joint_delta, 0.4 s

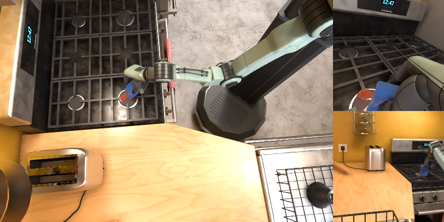R joints 38 26 98 -20 -86 58, 576 -448 35, 36 -3 -93, -8 -100 0, 5, tips 20 37 149, 31 61 151, 8 62 150, -14 52 67. Torso joints 649. Camera 755 -66 1009, -20 -18 -96, -65 76 0

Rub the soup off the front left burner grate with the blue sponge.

R482557397487532528495t501522493i496487495m499490494r500499500
